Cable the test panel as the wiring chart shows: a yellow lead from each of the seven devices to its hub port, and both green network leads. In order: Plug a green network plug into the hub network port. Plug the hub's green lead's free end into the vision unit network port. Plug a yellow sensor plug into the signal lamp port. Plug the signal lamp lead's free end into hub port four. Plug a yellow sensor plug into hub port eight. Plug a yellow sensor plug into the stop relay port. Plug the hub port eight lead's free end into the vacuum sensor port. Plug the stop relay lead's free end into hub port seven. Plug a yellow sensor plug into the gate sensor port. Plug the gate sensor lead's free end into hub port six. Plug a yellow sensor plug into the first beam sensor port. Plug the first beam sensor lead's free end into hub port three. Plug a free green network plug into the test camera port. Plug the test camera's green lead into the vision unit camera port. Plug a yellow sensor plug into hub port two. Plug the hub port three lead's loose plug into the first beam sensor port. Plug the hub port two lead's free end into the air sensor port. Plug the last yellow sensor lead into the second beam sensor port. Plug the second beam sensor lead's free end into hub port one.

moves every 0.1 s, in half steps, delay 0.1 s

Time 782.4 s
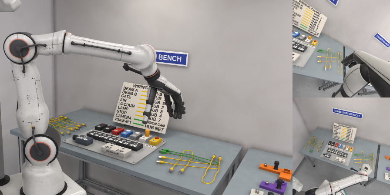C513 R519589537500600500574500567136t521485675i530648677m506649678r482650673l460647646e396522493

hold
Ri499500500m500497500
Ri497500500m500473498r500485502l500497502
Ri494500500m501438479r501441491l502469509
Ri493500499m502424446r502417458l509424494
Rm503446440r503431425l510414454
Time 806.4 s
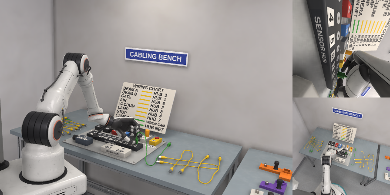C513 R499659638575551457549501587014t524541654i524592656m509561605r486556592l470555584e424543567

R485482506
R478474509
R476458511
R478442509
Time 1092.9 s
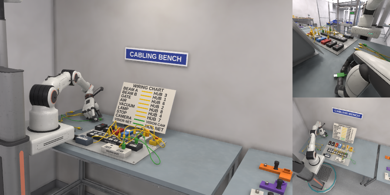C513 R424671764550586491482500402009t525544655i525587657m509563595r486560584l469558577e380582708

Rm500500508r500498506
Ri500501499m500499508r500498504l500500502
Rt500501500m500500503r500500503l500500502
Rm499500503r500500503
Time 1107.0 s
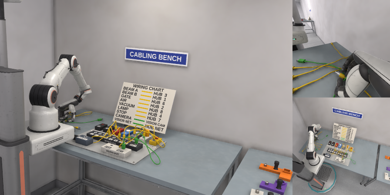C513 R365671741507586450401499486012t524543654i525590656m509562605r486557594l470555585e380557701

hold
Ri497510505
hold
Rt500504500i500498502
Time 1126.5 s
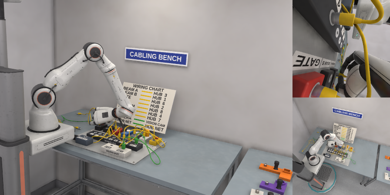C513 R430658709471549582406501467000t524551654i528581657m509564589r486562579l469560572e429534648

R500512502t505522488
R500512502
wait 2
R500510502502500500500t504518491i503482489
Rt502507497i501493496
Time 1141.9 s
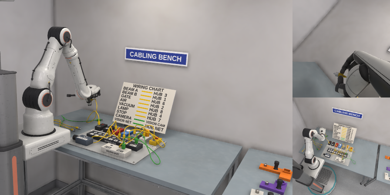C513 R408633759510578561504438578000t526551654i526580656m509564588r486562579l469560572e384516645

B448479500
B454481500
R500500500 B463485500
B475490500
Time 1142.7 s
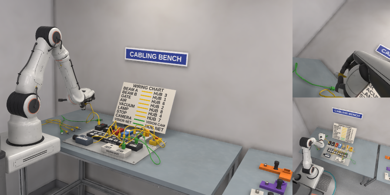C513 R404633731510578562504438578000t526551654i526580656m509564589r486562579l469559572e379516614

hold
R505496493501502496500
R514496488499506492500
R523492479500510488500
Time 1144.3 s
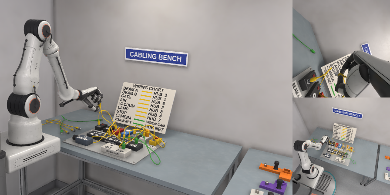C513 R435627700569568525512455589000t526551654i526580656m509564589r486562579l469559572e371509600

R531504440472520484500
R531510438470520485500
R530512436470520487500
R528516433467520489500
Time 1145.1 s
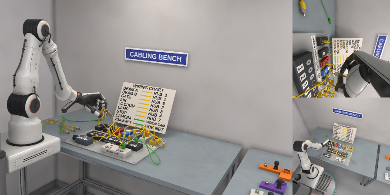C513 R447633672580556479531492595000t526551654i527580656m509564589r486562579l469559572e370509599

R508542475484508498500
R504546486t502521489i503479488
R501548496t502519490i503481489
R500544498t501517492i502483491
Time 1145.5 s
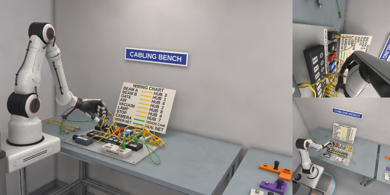C513 R449643667580553470535500594000t525551654i527580656m509564589r486562579l469559572e373512608

R500536498t501513494i501487493m500500499l500501499
R500524498t501516492i503485492
R500514498t501512494i502488494
R500506498t501511495i502489495l501500500
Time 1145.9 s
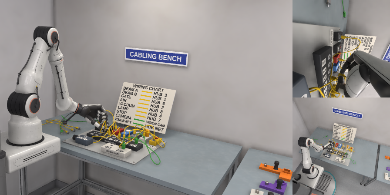C513 R449650667580552470535500594000t525551655i526580656m509564588r486562579l468560571e375516616

Rm500500501l501499501
hold
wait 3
R498500500
hold
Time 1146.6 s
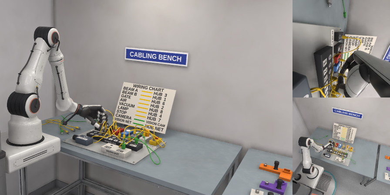C513 R449651667580552470535500594000t525551655i526580657m509564589r486562579l468559572e376517617

hold
hold
R500502498
R498506500502500498500
R496512501503500496500
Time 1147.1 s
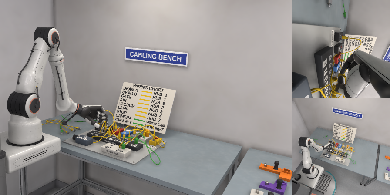C513 R448651667580553470535500594000t525551655i526580657m509564589r486562579l468559572e376517617

R496514501503500496500
R498512500503500496500
R500510498
R500508498
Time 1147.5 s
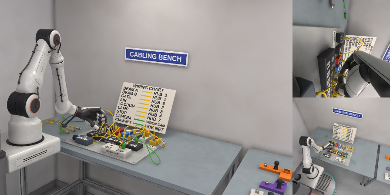C513 R448654668581551471535497594000t525551655i526580657m509564589r486562579l468559572e376520622

R500508498
R500508498
R500508498t502513494i503487493
R501510496t502515493i503485492
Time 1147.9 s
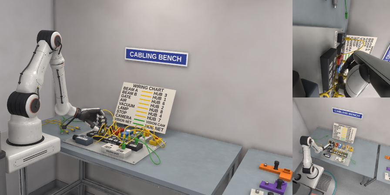C513 R448656668581551471535497594000t524551655i526580657m509564589r486562579l468559572e377521624

R501512496t503517492i503483491
R501512496t504519490i503481489
R501514496t505521489i505479488
R501516494t506524487i505477486
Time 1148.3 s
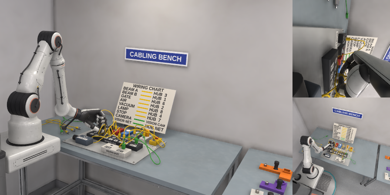C513 R448657668581551472535497594000t522551654i526580657m509564589r486562579l468559572e377522625

R501518494
R503514494t506523488
R503512496
hold
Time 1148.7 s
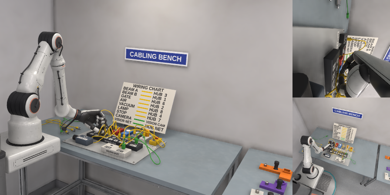C513 R448658668581551472535496594000t521551654i526580657m509564589r486562579l468559572e378523626

hold
Ri505478486r500500501
Rt506516492i503485491m500499504r500499502l501499502
Rt504502498i500500497m500497510r500497509l502497508
Rt504491502i499510500m500501511r500498509l501498508
Rt504490502i499512500m500499511r500498506l500498505
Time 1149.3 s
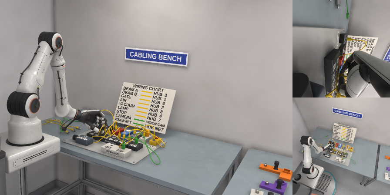C513 R448658668581551472535496594000t521551654i526580656m509562593r486560582l469558575e378523626

Rt502489502i498511501m499500507r500500503l500500502
Rt501493500i499504500m499499505r500500503l500500502
Ri500500501r500500503l501500502
Ri500498500m500500501r500500503l501500502
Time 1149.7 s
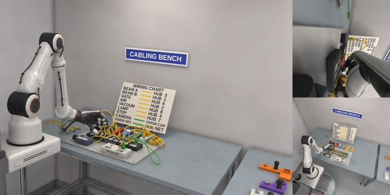C513 R448660668581551471535497594016t525540655i524593656m509562605r486559590l469556581e378524627

R498496498r500499502l501500502
R498494498t500501500r500499502l500500502
R500494498l500499502
R500494498t499502499
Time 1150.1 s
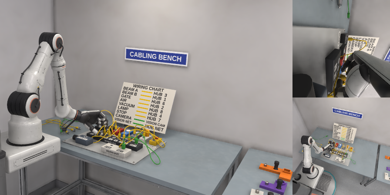C513 R448659668581551471535497594017t525539655i524592656m509562605r486558593l470556584e378524627

R496494497t499502499
R492492499t499502500
R485484504
R477476507
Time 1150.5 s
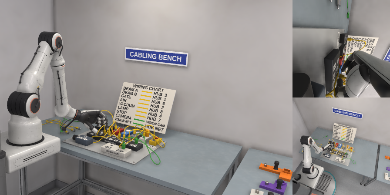C513 R447658668581551471535497594014t524541654i524592656m509562605r486557594l469555585e377523626

R475462506
R477446505
R481430505
R487422504
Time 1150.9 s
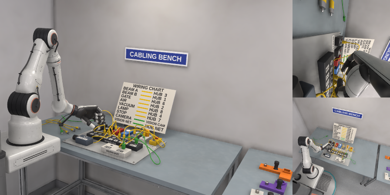C513 R442650670581551472535497594014t524542655i524592656m509562605r486557594l469555585e372518619

R492436501
R496458499
R498480500
hold
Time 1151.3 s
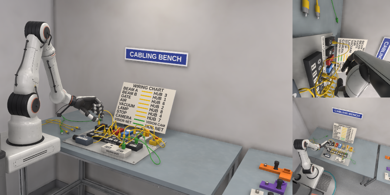C513 R440637670581551472535497594014t524542655i524592656m509562605r486557594l469555585e368511606

hold
hold
R499490506504496499500t500496500i500503500
R498478516509492495500t499491500i499509500
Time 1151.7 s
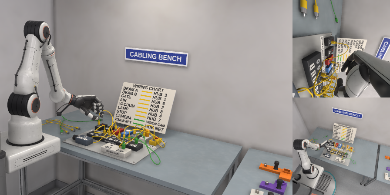C513 R440636671581551471535497594014t524542655i524592656m509562605r486557594l469555585e368511606

R495462532515488492500t496487508i497513508
R493448546522482489500t496487516i497516519
R487436559528476486500t499488518i499508516
R482428566535470483500t501493512
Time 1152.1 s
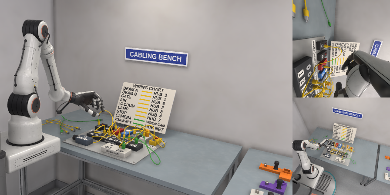C513 R439628678586549484526485595035t521528663i521607667m509562605r486557594l469555585e367509602

R476430569537466483500t501496505i500501502
R471436571536464487500t500494502
R468446566534462489500t500499500
R465456562532462489500t500502500
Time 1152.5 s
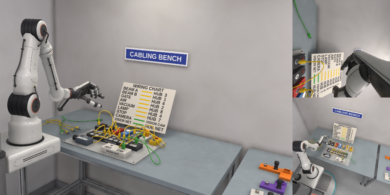C513 R434613695591539517500459591045t521520676i521611676m509562605r486557594l469555585e367509600

R461464557532460491500t500503500
R458474554529460492500t500501500
R453484548529458494500
R449492545527456494500
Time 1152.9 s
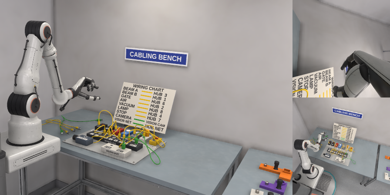C513 R425604710583525549473441576044t521521676i521612676m509562605r486557594l469555585e370511606

R445498542525454494500
R440502540523452495500
R436504533521448497500
R433504529519444497500
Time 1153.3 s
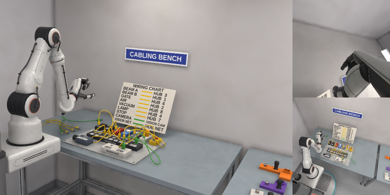C513 R411602721562511577449430551045t521521676i521612676m509562605r486557594l469555585e378518618

R430506524517442496500
R426506519515440496500
R428506512508440497500
R429504504505440495500
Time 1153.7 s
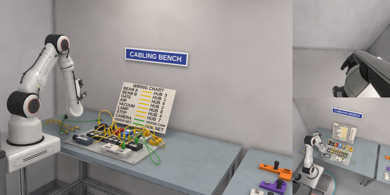C513 R394603728526499597433428517045t521521676i521612676m509562605r486557594l469555585e387527627

R434502498503442494500
R434502494499440492500
R439502491496442489500
R442502485492442489500
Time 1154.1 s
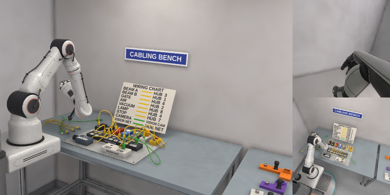C513 R376604729483497598429431486045t521521676i521612676m509562605r486557594l469555585e392532631

R446500482488442486500
R451500479484444484500
R455500475483446481500
R461500474481448477500
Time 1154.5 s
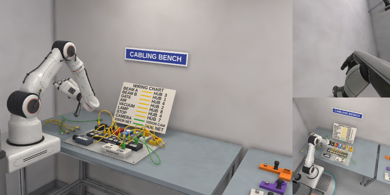C513 R362605725444509583434436462045t521521676i521612676m509562605r486557594l469555585e393533632

R468498473479450475500
R474498472478452472500
R480498473476454470500
R488500474476458468500
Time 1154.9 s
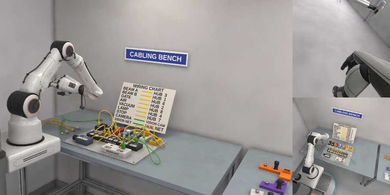C513 R353606718422532554439440447045t521521676i521612676m509562605r486557594l469555585e390534634

R494500473477462466500
R498500473477464464500
R503504476477466462500
R509510479476470458500
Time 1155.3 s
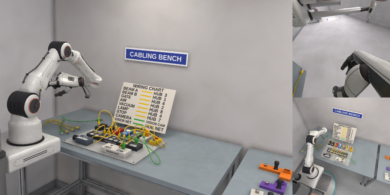C513 R351608711422559522441445440045t521521676i521612676m509562605r486557594l469555585e386535637

R517518480476472456500
R521524481478474454500
R525534483479476452500
R526542488481478451500
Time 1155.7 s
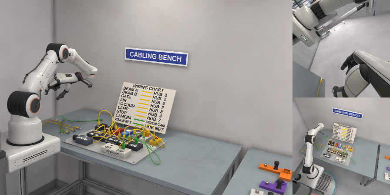C513 R356614705444583494438454436045t521521676i521612676m509562605r486557594l469555585e381538642

R530550490481482449500
R531554493483484449500
R533556495487486452500
R533560497489486452500
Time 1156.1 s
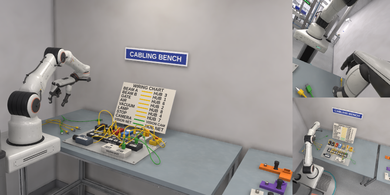C513 R364625702480595474433468433045t521521676i521612676m509562605r486557594l469555585e376545648

R533562499493488452500
R530562502495490455500
R530560502496492459500
R526562500497494465500
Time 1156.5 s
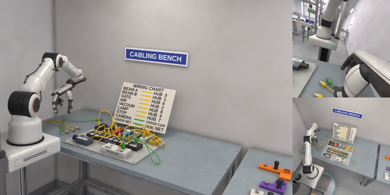C513 R373639702516593466431486429045t521521676i521612676m509562605r486557594l469555585e370553653

R523562497500494474500
R517558496501496482500
R511548494
R507538493502498498500
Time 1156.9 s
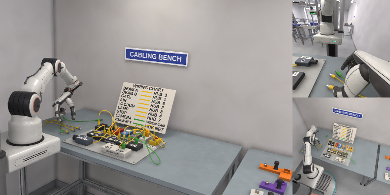C513 R380652702537586464431499427045t521521676i521612676m509562605r486557594l469555585e368561657

R505526493
R503516494
hold
R500500498502500500500
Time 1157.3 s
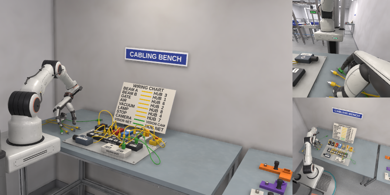C513 R381659701538585464432500427045t521521676i521612676m509562605r486557594l469555585e368563658

hold
hold
R503510494
R503522492
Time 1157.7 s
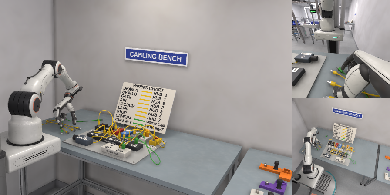C513 R381659702538586465432500427045t521521676i521612676m509562605r486557594l469555585e368563658

R505528495502500502500
R504528499
R511524506
R518526513
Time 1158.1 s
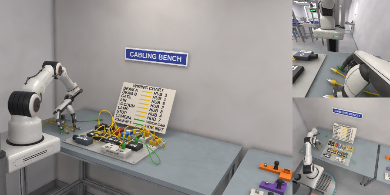C513 R381663701537586465432499427045t521521676i523612675m509562605r486557594l469555585e369565659

R524524518i497497501
R525522520
R524522518t496501500i497486501
R520520515i497480501
